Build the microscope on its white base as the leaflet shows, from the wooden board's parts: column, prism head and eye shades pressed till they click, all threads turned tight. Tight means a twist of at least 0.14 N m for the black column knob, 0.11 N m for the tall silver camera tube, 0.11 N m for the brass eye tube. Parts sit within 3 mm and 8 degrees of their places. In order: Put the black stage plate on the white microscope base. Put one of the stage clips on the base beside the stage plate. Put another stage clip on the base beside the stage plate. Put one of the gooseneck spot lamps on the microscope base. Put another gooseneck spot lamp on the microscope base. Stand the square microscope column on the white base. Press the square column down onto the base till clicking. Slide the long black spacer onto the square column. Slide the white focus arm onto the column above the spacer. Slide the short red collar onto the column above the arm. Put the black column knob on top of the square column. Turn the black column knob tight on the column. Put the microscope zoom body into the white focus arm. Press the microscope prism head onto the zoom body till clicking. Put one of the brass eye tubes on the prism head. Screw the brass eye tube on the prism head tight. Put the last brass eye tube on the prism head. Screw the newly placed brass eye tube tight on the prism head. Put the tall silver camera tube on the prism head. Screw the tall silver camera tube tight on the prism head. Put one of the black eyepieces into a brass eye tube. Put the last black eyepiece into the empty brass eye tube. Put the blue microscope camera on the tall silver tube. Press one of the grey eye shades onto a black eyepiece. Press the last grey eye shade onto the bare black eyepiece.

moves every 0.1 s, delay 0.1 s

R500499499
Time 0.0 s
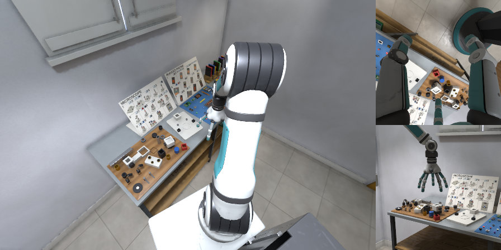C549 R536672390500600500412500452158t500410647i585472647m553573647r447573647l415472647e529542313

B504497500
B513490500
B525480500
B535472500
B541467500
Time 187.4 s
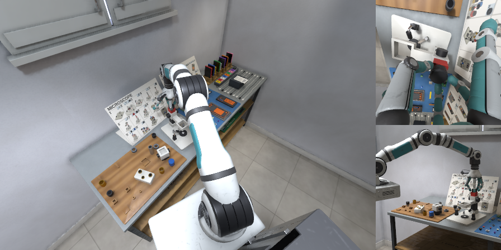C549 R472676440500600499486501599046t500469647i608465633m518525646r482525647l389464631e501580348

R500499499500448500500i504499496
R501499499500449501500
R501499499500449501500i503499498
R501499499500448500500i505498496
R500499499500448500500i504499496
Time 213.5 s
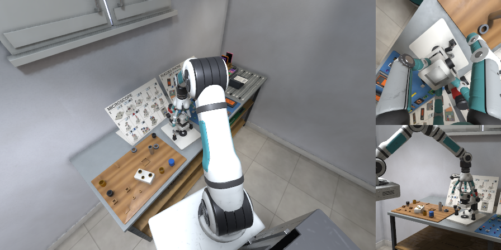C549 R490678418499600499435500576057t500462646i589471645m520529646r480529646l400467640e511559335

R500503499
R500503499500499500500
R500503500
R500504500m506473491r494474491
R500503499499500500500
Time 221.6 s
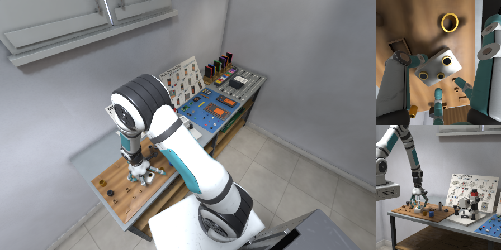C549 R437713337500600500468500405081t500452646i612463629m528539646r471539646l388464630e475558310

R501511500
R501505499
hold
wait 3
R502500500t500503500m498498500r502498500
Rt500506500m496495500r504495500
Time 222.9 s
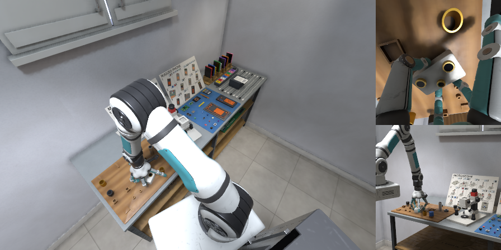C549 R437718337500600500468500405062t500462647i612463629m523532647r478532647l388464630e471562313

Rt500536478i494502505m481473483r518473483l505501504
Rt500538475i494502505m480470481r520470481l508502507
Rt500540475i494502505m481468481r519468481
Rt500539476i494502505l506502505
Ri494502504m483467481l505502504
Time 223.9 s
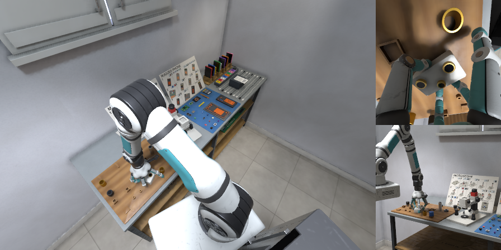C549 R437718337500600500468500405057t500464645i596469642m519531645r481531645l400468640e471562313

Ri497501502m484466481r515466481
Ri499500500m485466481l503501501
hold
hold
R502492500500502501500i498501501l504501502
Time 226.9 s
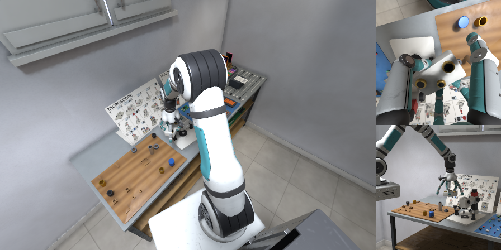C549 R476678396498600501406497534057t500464645i589471645m520530645r480530645l411471645e506549322

R519490528501519500500
R519491528500519500500
R519492528500519500500r508465483
R519493526501518500500
R517495522501515500500
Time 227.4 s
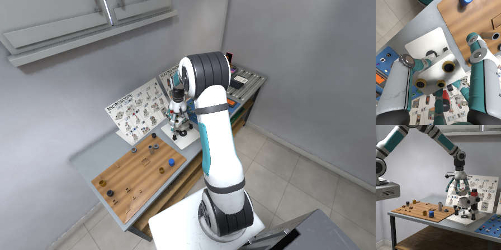C549 R487674412498600502426497567057t500463645i589471645m520530645r480530645l411471645e510554329

R513498517501512500500
R508503511501508500500m492466483r507466483
R503506504
R501504500500501500500
Rm493465484r507466484
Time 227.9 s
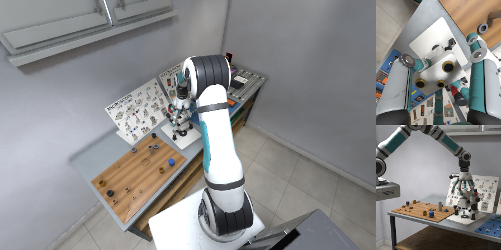C549 R490676418498600503435497576057t500463645i589471645m520530645r480530645l411471645e511557333

hold
hold
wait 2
R500499499
Rm494465483r506465484
hold
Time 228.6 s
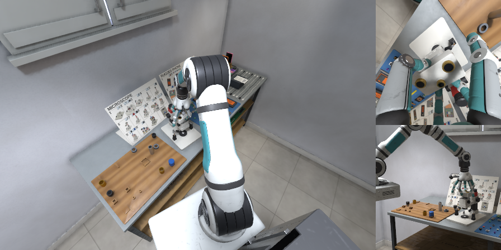C549 R490676418498600503435497576057t500463645i589471645m520530646r480530645l411471645e511557333

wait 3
Rm495465484r505465484
hold
hold
R501499500
R500501500
R500503500
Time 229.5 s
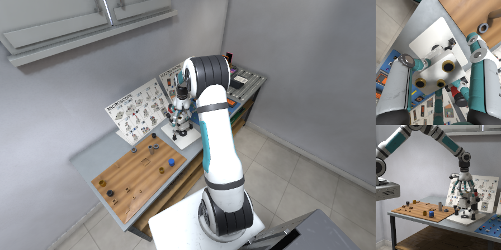C549 R490677418498600503435497576057t500463645i589471645m520529646r480529646l411471645e511557333

R500504500499499501500m496466484r504465484
R500504500
R500504500
R500503499
R501503499
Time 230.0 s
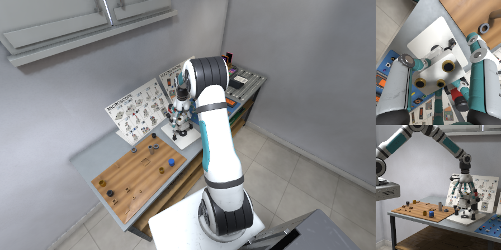C549 R490680418497600502434497575057t500462646i589471645m521529646r480529645l411471645e511559335

R501504499m496466484r503466484
R501498500
R501497499
hold
hold
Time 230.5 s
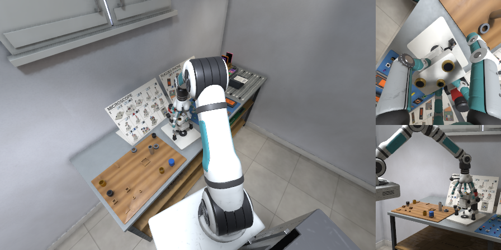C549 R490680418497600502434497575057t500462646i589471645m521529646r480529645l411471645e511559335

Rm497466484r502466484
hold
R501499499
R501501499
R501503499
R501505499
R501506499m498466484r501465484
R501508499
R501509499
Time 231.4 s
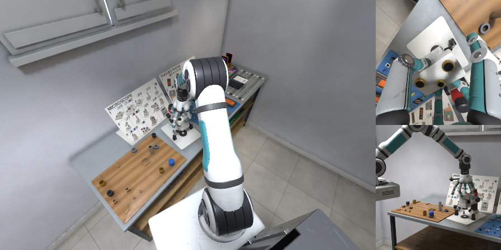C549 R490680419497600502434497575057t500462645i589471645m521529645r480529645l411471645e511559336

R501511499
R501512499r501467485
R501513499t500542475m480473482r520473482
R501515499
R501514499
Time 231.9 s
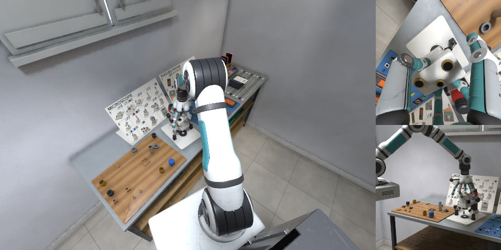C549 R490682419497600502435497576055t500462645i589471645m519529645r481528644l411471645e510561337

R501514499500500500500
hold
hold
R500506500t500539478m484470483r515470483
R500500500
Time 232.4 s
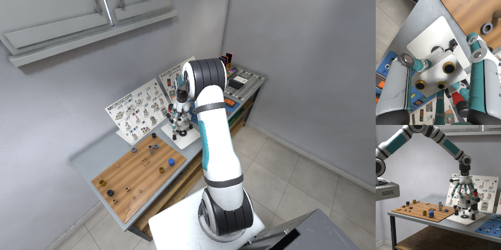C549 R490682419498600501435498576054t500464644i589471645m516530644r485531644l411471645e510561338

R500500500
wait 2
R500502500t500522491m492484493r508484493
Rt500499500m500499500r500499500
Rm500501500r500501500
hold
Rt500501500m501500500r499500500
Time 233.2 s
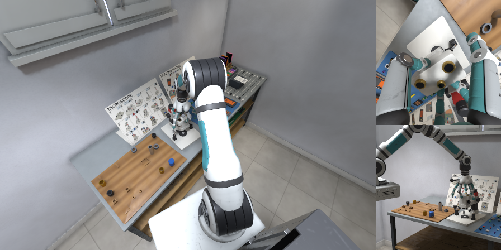C549 R490682419498600501435498576057t500460645i589471645m516531645r484531644l411471645e510561337

Rt500501500m501501500r499501500
Rt500496500i502500499m504504500r496504500l498500499
Rt500491501i512496493m510508501r490508501l488496493
Rt500490501i516495491m510506501r490506501l484495491
Rt500494501i515495490m507504501r492504501l485495490
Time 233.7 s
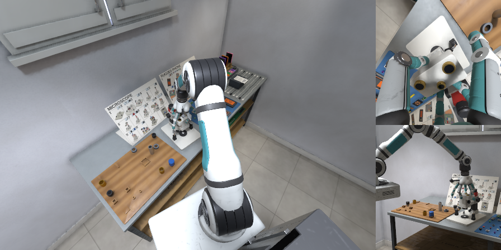C549 R490683418498600502435497576072t500454645i595469642m522537645r478537645l404469642e510561336

R501498499t500499501i512496491m504501501r496501501l488496491
R501494499t500502501i508497493l495498496
R501488499i506498495r499500501l493498493
R501483499t500501500l496499496
R501480499l497499497
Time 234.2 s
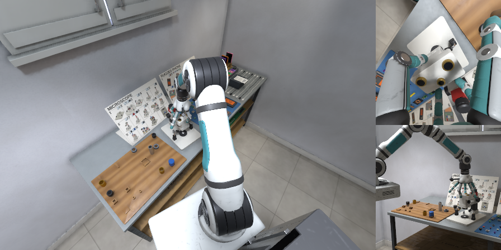C549 R490680418498600502435497576080t500452647i612464630m528539646r472539646l390464631e511559335

R500482499i501500499
R500486499
hold
R501497500
hold
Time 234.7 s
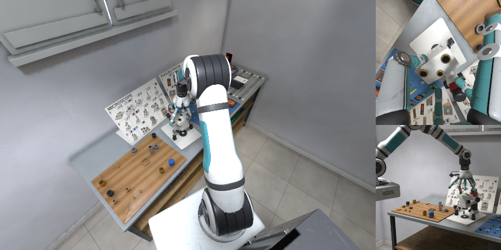C549 R490673418498600502435497576080t500452647i613463629m528539646r472539647l387463629e511556333

hold
Rt500499500
Rt500494502i496501504m504505502r496505502l504501503
Rt500480504i488504510m512516504r488516504l512504510
Rt500471503i479507515m519527502r480527502l521507515
Rt500468498i477508514m520528498r480528498l522507514
Rt500477496i483505509m514519496r486519496l517505509
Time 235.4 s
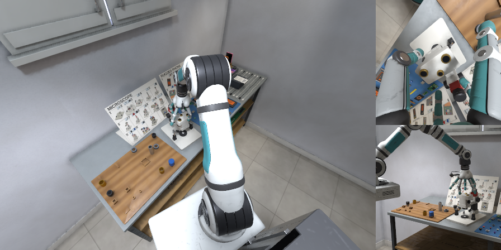C549 R490673418498600502435497576129t500428651i598468641m543559650r457559651l402468640e511556333

Rt500487497i491503504l509503504
hold
hold
R499493498500499500500t500506500i498501500m499499500r501499500l502501500
R496488496500497500500t500511500i495502500m497496500r503496500l505502500
